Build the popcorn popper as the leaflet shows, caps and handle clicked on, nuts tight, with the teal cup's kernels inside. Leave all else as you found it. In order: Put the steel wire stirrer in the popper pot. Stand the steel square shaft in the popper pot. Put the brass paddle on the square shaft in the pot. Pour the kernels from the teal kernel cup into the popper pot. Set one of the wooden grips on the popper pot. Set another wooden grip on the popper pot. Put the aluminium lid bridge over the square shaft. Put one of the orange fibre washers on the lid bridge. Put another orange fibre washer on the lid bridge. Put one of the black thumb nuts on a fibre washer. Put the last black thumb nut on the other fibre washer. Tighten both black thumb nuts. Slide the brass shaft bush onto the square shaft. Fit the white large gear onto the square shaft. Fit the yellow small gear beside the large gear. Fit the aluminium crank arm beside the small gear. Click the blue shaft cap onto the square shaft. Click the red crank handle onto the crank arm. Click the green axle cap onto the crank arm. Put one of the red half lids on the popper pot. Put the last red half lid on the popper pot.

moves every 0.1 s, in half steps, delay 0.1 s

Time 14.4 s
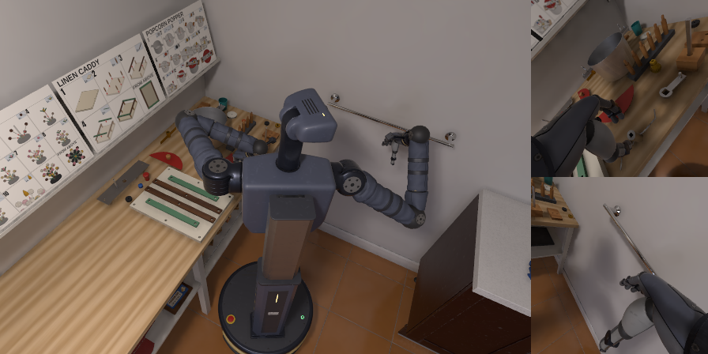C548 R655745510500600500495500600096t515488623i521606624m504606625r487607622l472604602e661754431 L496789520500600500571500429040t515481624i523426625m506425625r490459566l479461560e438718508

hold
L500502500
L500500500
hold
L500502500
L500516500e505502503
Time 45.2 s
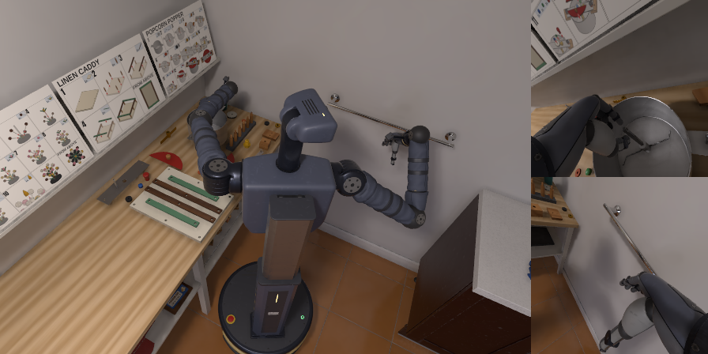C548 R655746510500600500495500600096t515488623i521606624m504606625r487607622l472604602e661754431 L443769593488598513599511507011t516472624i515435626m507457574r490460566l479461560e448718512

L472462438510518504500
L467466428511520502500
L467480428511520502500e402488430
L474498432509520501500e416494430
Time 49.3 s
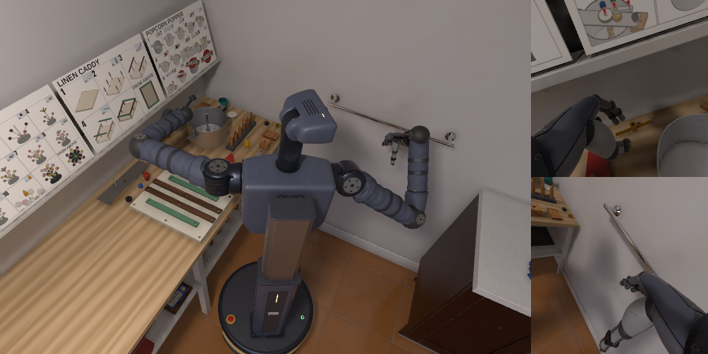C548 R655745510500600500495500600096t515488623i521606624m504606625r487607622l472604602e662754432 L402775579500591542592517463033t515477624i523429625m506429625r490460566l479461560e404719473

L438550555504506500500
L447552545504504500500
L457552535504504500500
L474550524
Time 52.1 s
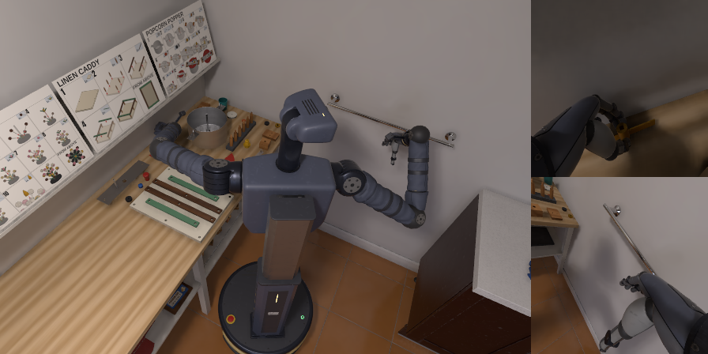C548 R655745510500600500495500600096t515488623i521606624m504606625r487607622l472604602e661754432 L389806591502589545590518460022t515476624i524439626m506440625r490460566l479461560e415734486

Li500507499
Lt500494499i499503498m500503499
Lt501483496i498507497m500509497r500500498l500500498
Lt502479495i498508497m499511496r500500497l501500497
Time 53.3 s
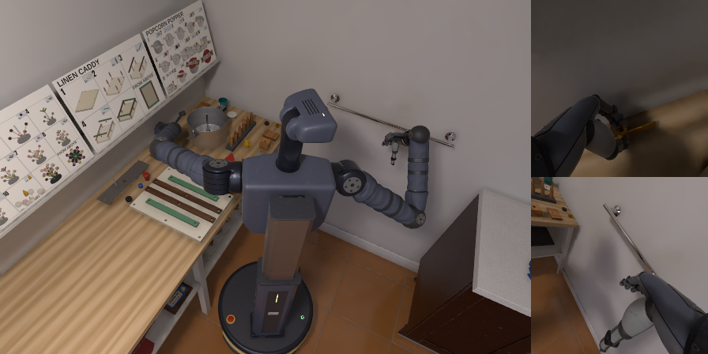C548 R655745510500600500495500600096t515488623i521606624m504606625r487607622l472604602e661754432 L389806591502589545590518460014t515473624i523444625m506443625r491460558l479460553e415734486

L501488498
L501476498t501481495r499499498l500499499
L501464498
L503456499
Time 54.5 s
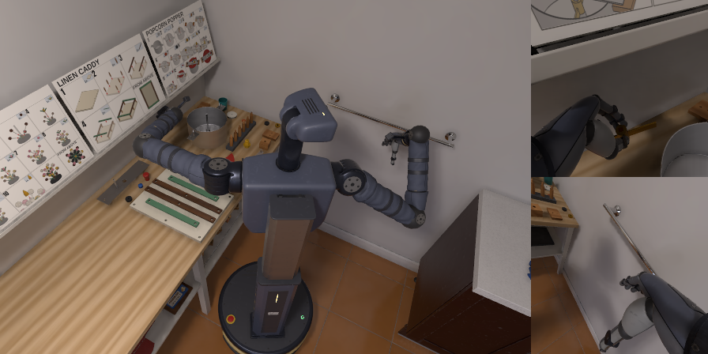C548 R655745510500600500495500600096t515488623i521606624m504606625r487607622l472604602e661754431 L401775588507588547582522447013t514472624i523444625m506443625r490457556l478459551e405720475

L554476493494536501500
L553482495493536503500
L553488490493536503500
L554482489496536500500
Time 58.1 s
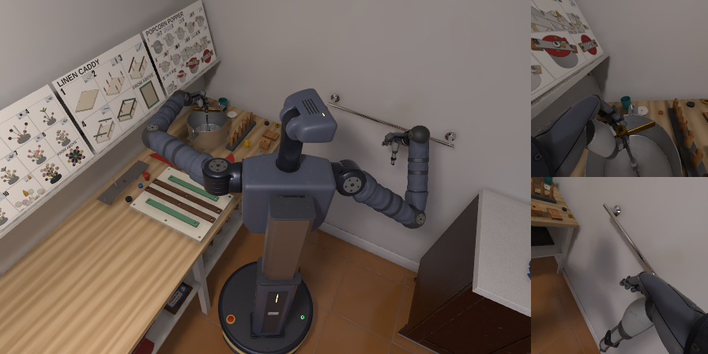C548 R655745510500600500495500600096t515488623i521606624m504606625r487607622l472604602e661754431 L444765596541589519503520402013t514472624i522444625m504444624r490457556l478459551e412718485

L498514499
L498506499
Lt501474491
L500506500
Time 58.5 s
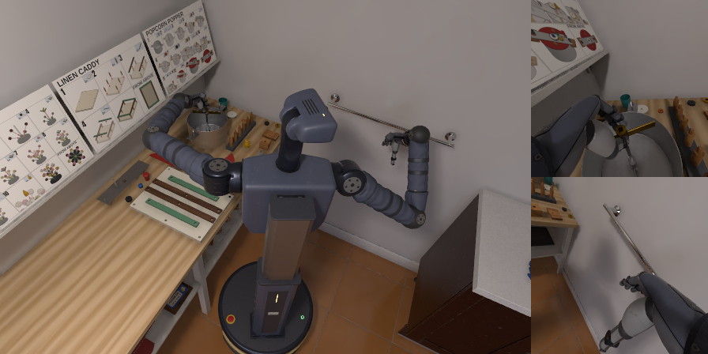C548 R655745510500600500495500600096t515488623i521606624m504606625r487607622l472604602e661754431 L444766596542589520503520402013t514472624i522444625m504444624r490457556l478459551e412719485

hold
L500504500
L500500500
L500498500
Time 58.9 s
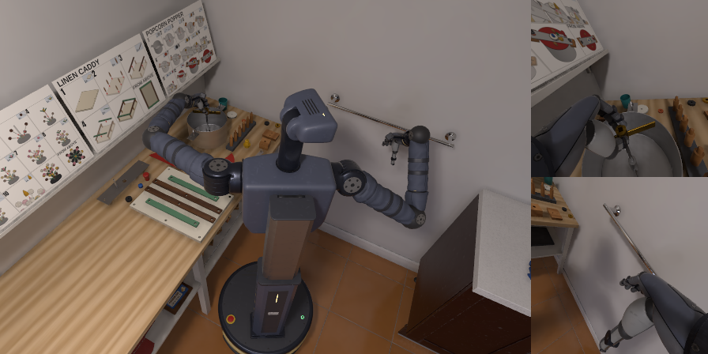C548 R655745510500600500495500600096t515488623i521606624m504606625r487607622l472604602e661754431 L444766596541589520503520402013t513472624i522444625m504444624r490457556l478459551e412719485

L499496502499506502500
L499494502500514500500
L500496500500518500500
L500502500500518500500
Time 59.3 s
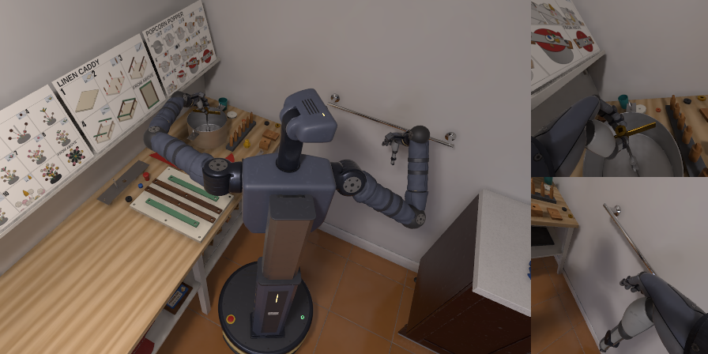C548 R655745510500600500495500600096t515488623i521606624m504606625r487607622l472604602e661754431 L444766596543589516495520402013t513472624i522444625m504444624r490457556l478459551e413721486

L502504501
L501506498
L501506498
hold
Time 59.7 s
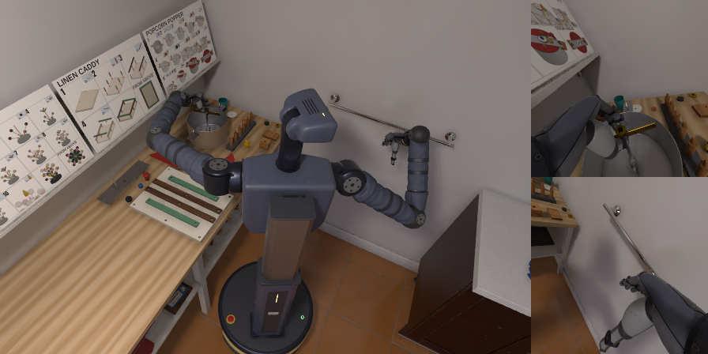C548 R655745510500600500495500600096t515488623i521606624m504606625r487607622l472604602e661754431 L444766596543589514491520402013t513472624i522444625m504444624r490457556l478459551e414723487

hold
hold
L500502500
L500498500
L500496500500494500500
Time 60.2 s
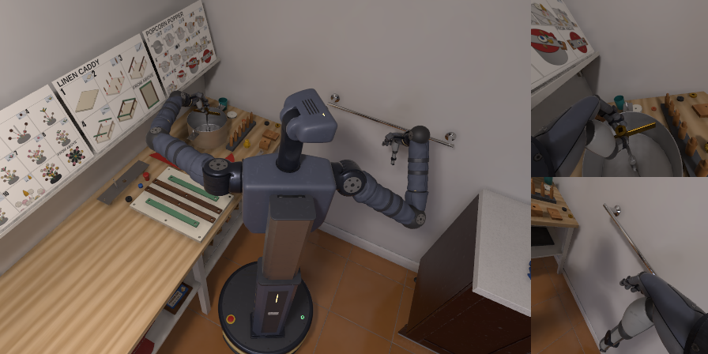C548 R655745510500600500495500600096t515488623i521606624m504606625r487607622l472604602e661754431 L444766596543589514491520402013t513472624i522444625m504444624r490457556l478459551e414723487

L500494500500486500500e491480492
L498494499500476500500
L499496497500470500500
L501500498501474498500
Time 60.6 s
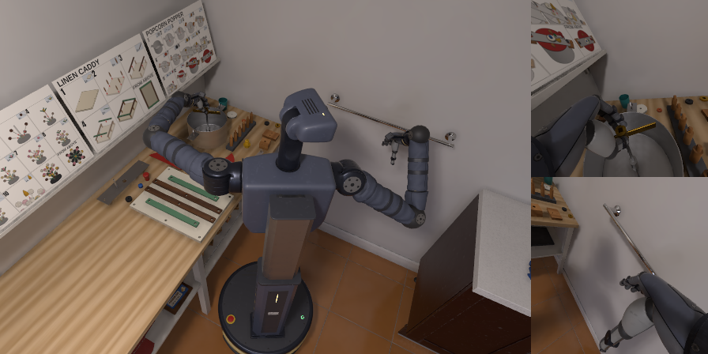C548 R655745510500600500495500600096t515488623i521606624m504606625r487607622l472604602e661754431 L444766596540589520506519402013t513472624i522444625m504444624r490457556l478459551e411717485

L500502500501482498500
L500506500500490500500
L500506500
L498506499
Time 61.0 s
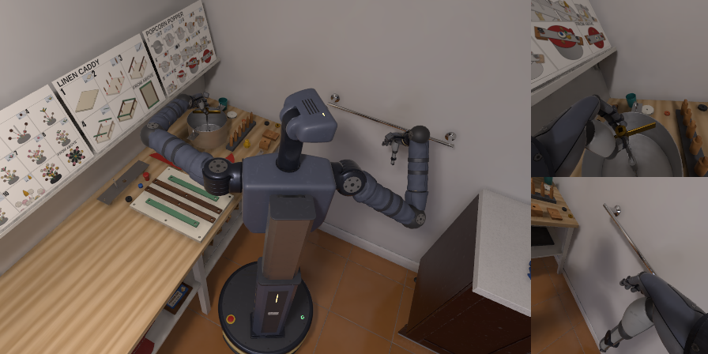C548 R655745510500600500495500600096t515488623i521606624m504606625r487607622l472604602e661754431 L444766597539589524515520403013t513472624i522444625m504444624r490457556l478459551e411715484

hold
hold
L500502500
L500498500
L500496500500506500500
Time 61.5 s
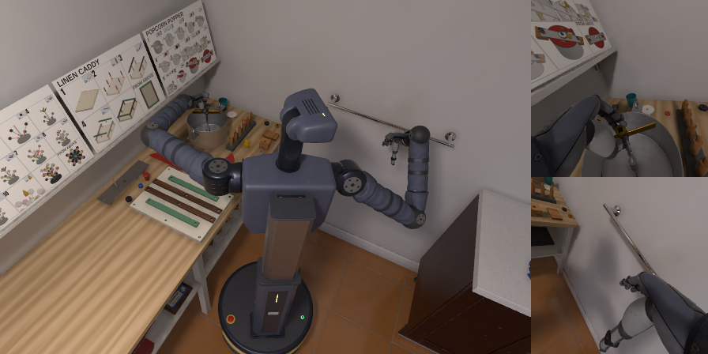C548 R655745510500600500495500600096t515488623i521606624m504606625r487607622l472604602e661754431 L444766596539589524515520403013t513472624i522444625m504444624r490457556l478459551e411715484

L499496497500512500500
L499498497500514500500
L499502497500514500500
L501504498
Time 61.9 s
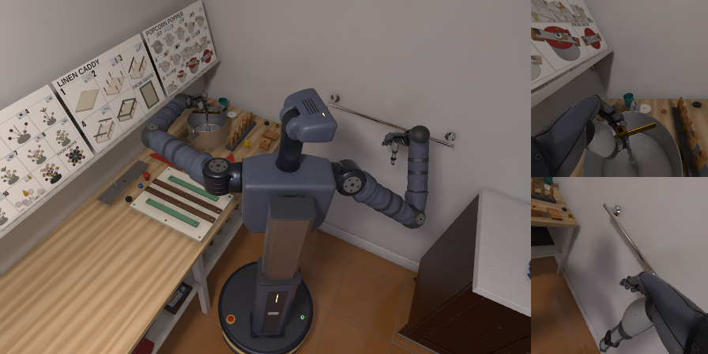C548 R655745510500600500495500600096t515488623i521606624m504606625r487607622l472604602e661754431 L444766596540589521508520402013t513472624i522445625m504444624r490457556l478459551e411717484

L501506498
Le500494500
hold
hold
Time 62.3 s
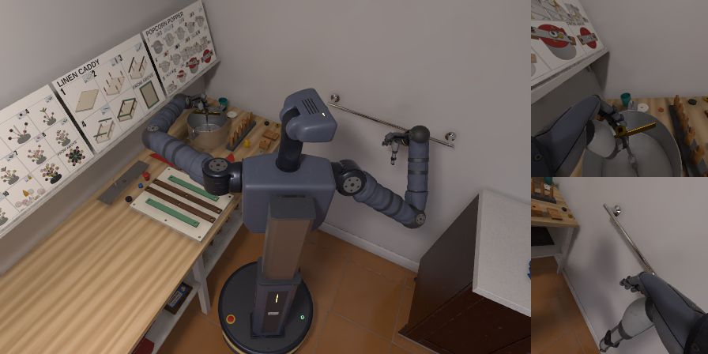C548 R655745510500600500495500600096t515488623i521606624m504606625r487607622l472604602e661754431 L444767596541589520505520402013t513472624i522445625m504444624r490457556l478459551e411718485

hold
L500512500
L500526500
L500540500
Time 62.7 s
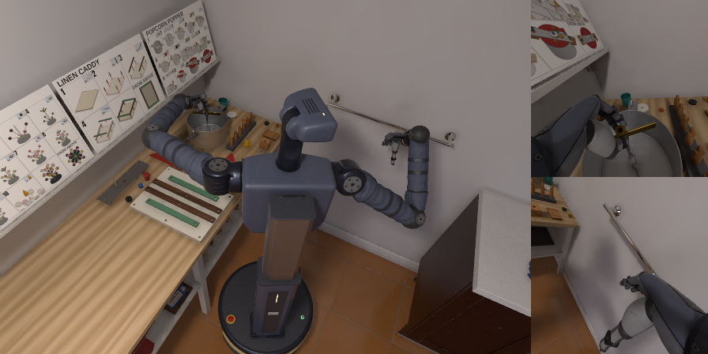C548 R655745510500600500495500600096t515488623i521606624m504606625r487607622l472604602e661754431 L444768596541589520505520402013t513472624i522445625m504444624r490457556l478459551e411718485

L500548500
L501552498500502500500
L500552500500504500500
L499550502500512500500t502477492i499512495m502511494
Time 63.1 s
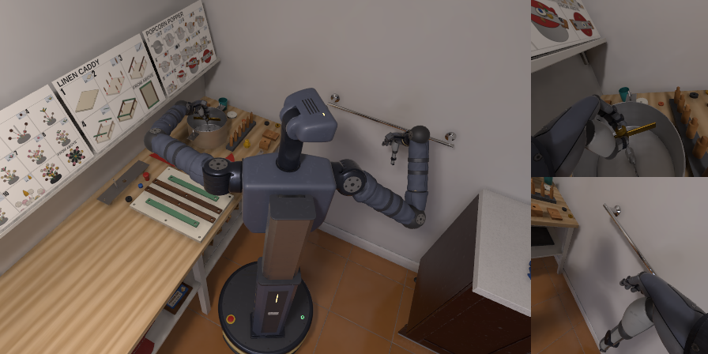C548 R655745510500600500495500600096t515488623i521606624m504606625r487607622l472604602e661754431 L444779596541589519504519402013t513472624i522444625m504444624r490457556l478459551e413725486

L499546502500522500500t502474491i498513495m502512494
L499540502502528501500t502474491i498513494
L499534502503532499500m499512494
L502526501501530498500t502474491
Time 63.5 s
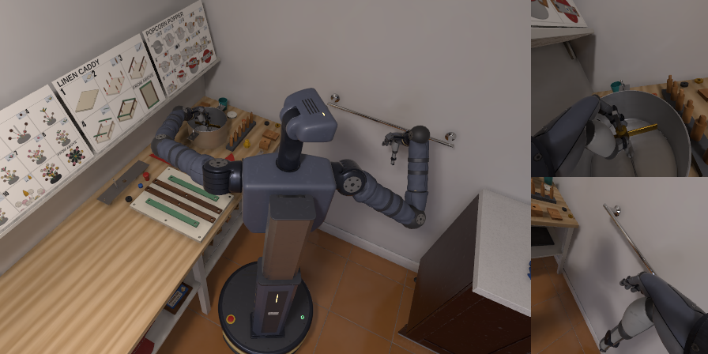C548 R655745510500600500495500600096t515488623i521606624m504606625r487607622l472604602e661754431 L443788596544589512487519403014t513472624i524445625m508443625r490457556l478459551e420735490

L502520501500526500500
L502512501502520501500
L502508501502514501500t502480494i498510496m499510496
Lt501493499i499503499m499503499
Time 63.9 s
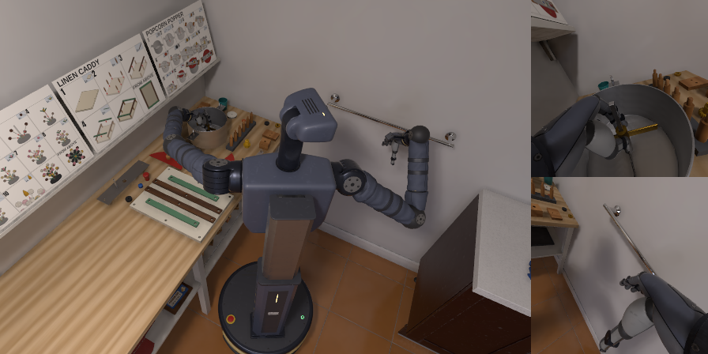C548 R655745510500600500495500600096t515488623i521606624m504606625r487607622l472604602e661754431 L444792596545589505471520406013t513472624i524445625m507443625r490457556l478459551e428738497

L502502501500502500500t500501500i500499500m500499500
Lt500502500i500498500m500498500
Lt500503500i500497500m501497500
Lt500504500i500496500m500496500
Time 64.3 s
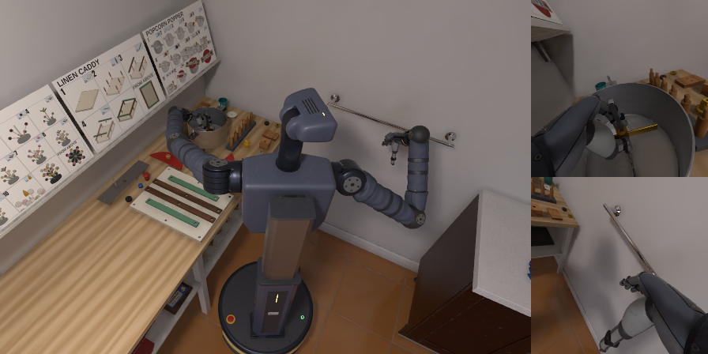C548 R655745510500600500495500600096t515488623i521606624m504606625r487607622l472604602e661754431 L444793596545589504469520407018t513475624i524442625m507440625r490457556l478459551e429738498

Lt501506500i500488500m500488500r500502504l500501502
Lt501502500m499490500l500502505
Lt501499500i499493500m499494500r500502507l500501504
Lr500500504
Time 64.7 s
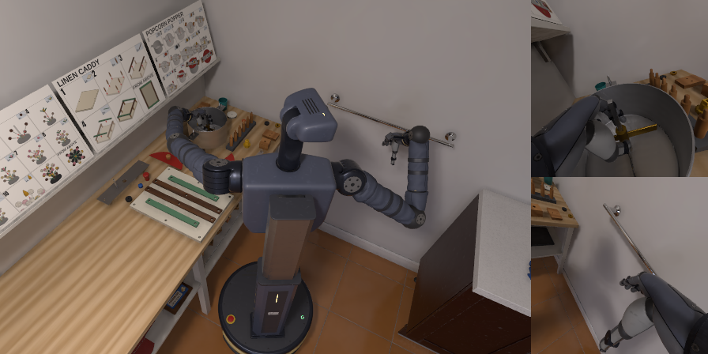C548 R655745510500600500495500600096t515488623i521606624m504606625r487607622l472604602e661754431 L444793596545589504469520407034t514479624i524431625m507430625r490459560l478460555e429738498

Lr500500503l500500502
Lr500500502
Lr500500502
Lr500500502l501500502
hold
Lr500501501
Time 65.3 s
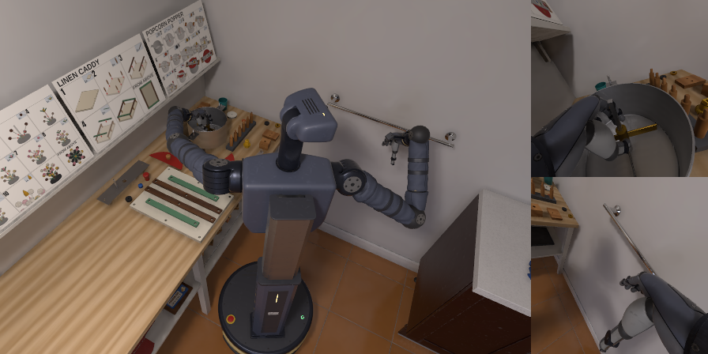C548 R655745510500600500495500600096t515488623i521606624m504606625r487607622l472604602e661754431 L444793596545589504469520407032t514477624i523430625m506429625r490459565l479460559e429738498

L498496499500494500500l500501501
L498492499500488500500
L498486499500482500500
L499482497500476500500e453478466
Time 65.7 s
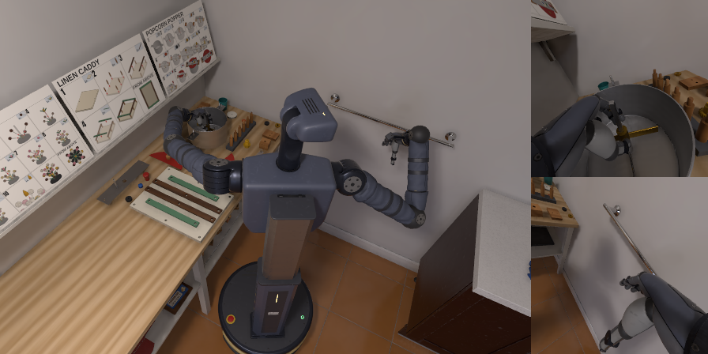C548 R655745510500600500495500600096t515488623i521606624m504606625r487607622l472604602e661754431 L444792596545589506474520405032t514477624i523430625m506429625r490460566l478461559e426738495

L499474497500468500500
L501464498500464500500
L504442498501470498500
L502424497501478498500
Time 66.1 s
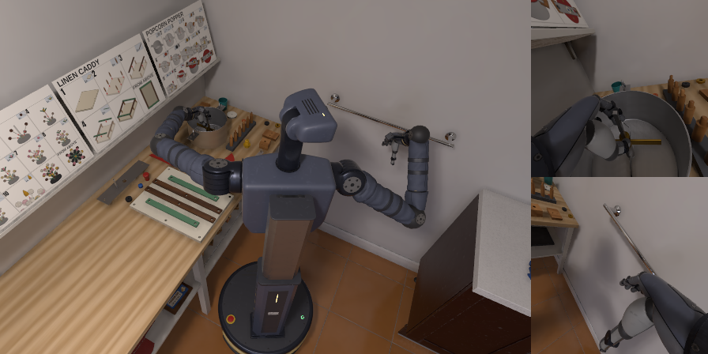C548 R655745510500600500495500600096t515488623i521606624m504606625r487607622l472604602e661754431 L444783596542589518499520402032t514477624i523430625m506429625r490460566l478461560e414728487

L498412499500488500500
L498412496
L496426476498500503500e479448477
L492440453495500509500e471446456
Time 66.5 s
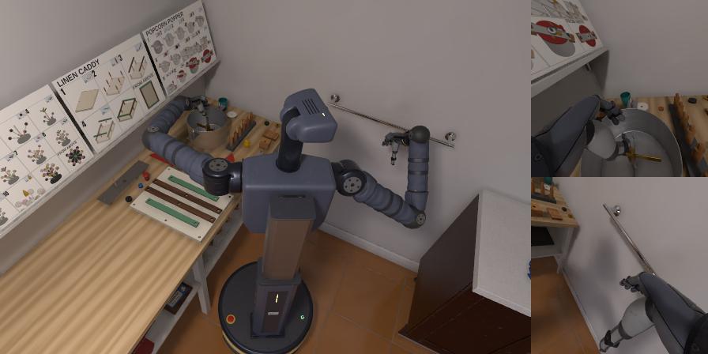C548 R655746510500600500495500600096t515488623i521606624m504606625r487607622l472604602e661754431 L443766594540589520504520402032t514477624i523430625m506429625r490460566l478461560e410716483

L487446426493498512500e462458439
L485446411493498515500e461462426
L483446402492498516500
L484446403490498517500
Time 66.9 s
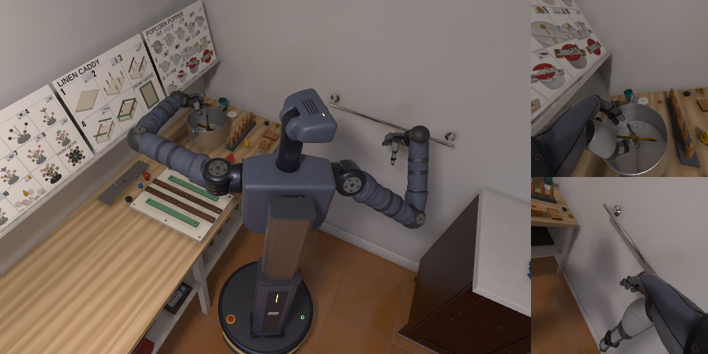C548 R655745510500600500495500600096t515488623i521606624m504606625r487607622l472604602e661754432 L440754576530594516504516401032t514477624i523430625m506429625r490460566l478461560e402708468

L484448403490500517500
L484446403491500515500
L483448405491500515500
L484452408490500517500
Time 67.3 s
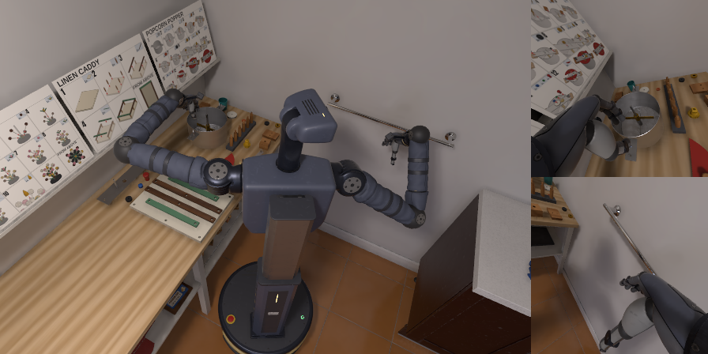C548 R655745510500600500495500600096t515488623i521606624m504606625r487607622l472604602e661754432 L436743555518598511504511401032t514477624i523430625m506429625r490460566l478461560e397708452

L485470406488498516500
L485490406489498514500
L484504412489500514500
L484512420489500514500
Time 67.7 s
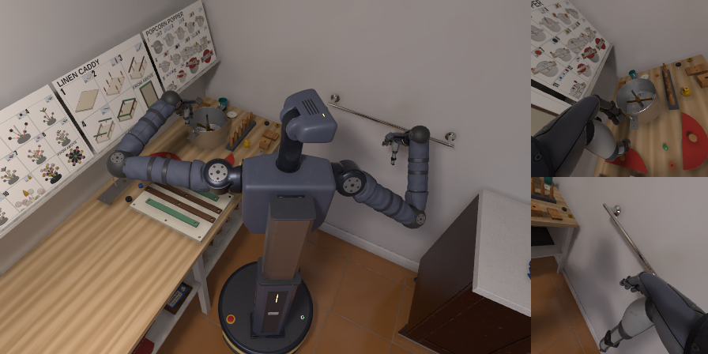C548 R655745510500600500495500600096t515488623i521606624m504606625r487607622l472604602e661754432 L432739538508599506505505400032t514477624i523430625m506429625r490460566l478461560e395710441

L489516434491500511500
L491518450493500507500
L496516469496500507500
L496514483
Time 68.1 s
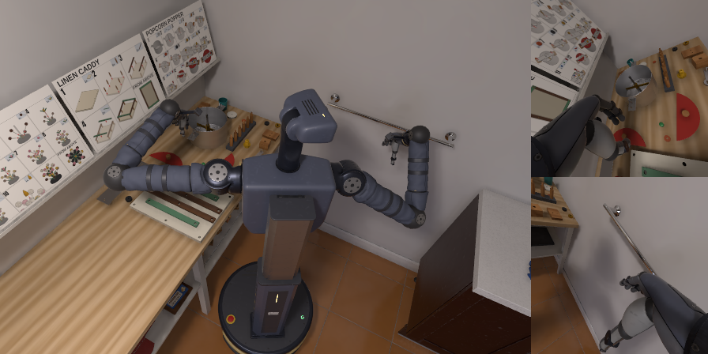C548 R655745510500600500495500600096t515488623i521606624m504606625r487607622l472604602e661754432 L430743524500600501505501400032t514477624i523430625m506429625r490460566l478461560e395715430

hold
L499504497
hold
hold
hold
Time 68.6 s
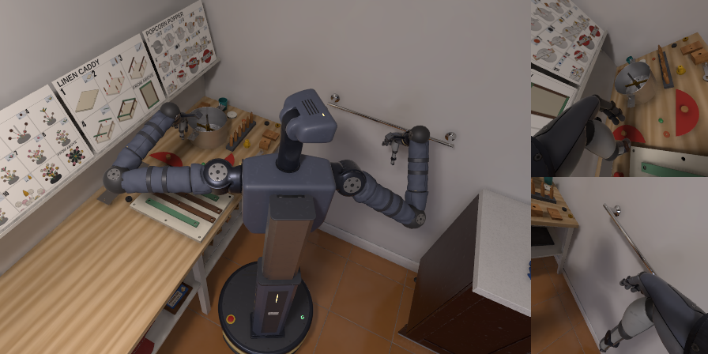C548 R655745510500600500495500600096t515488623i521606624m504606625r487607622l472604602e661754432 L429744523500600500505500400032t514477624i523430625m506429625r490460566l478461560e395716429

B500500502
B500500506
B500500511
B500500516
B500500520
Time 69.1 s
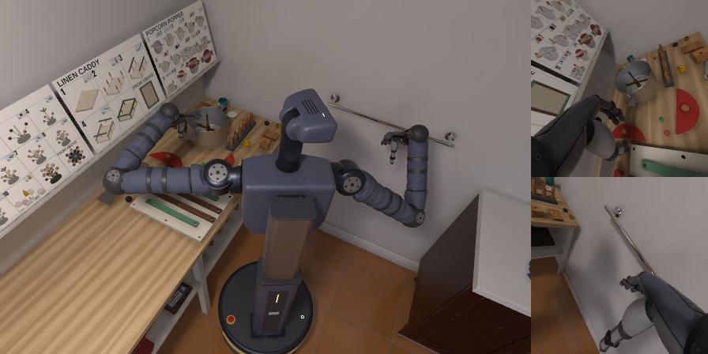C548 R653745512500600500493500600096t515488623i521606624m504606625r487607622l472604602e661754435 L427744521500600500507500400032t514477624i523430625m506429625r490460566l478461560e395716425

B500500524
R499500502 B500500528
L498500499 B500500533
B500500537
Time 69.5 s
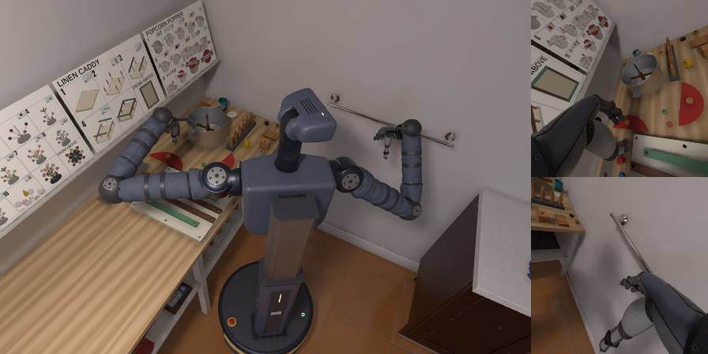C548 R647745520500600500486500599096t515488623i521606624m504606625r487607622l472604602e660754442 L421744514500600500514500401032t514477624i523430625m506429625r490460566l478461560e395716417

B500500541
B500500545
B500500549
B500500553
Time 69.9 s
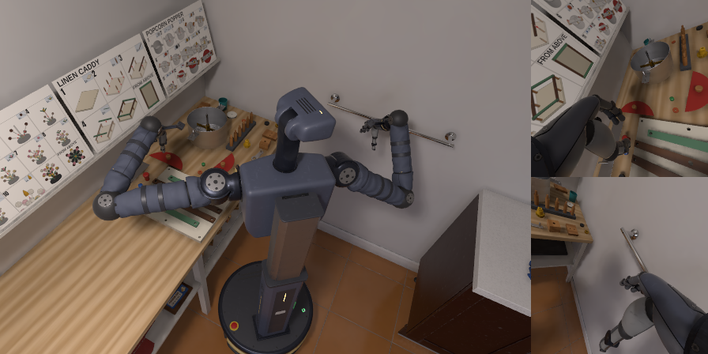C548 R632745535500600500473500596096t515488623i521606624m504606625r487607622l472604602e655754462 L409744497500600500527500404032t514477624i523430625m506429625r490460566l478461560e397716395

B500500556
R497500501 B500500560
B500500563
L499500497 B500500566
